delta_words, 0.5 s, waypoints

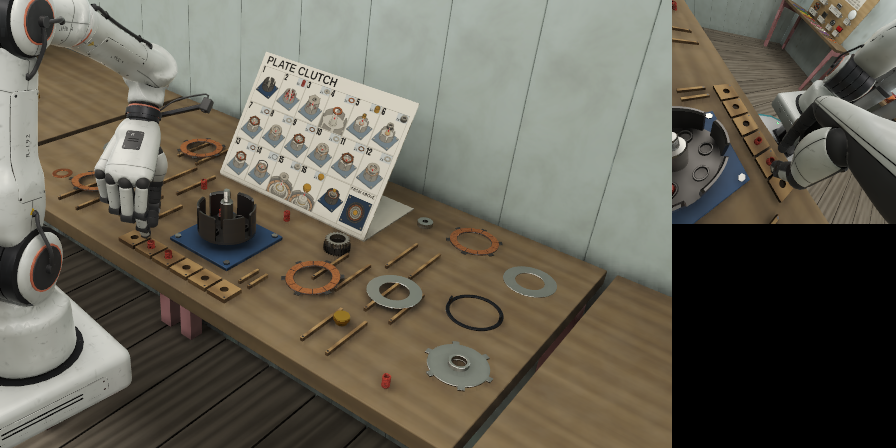R -303 741 1201, 4 100 -2, -14 -1 -99, 6, tips 21 46 177, 22 86 178, 9 62 106, -14 57 94, -31 55 84. Base. Camera 802, 4 51 86, 100 -7 0

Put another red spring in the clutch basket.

R right 3 down 32 tipaway 0 close 1t500500500i500500501m500500499r500500500l501500500 B500500500
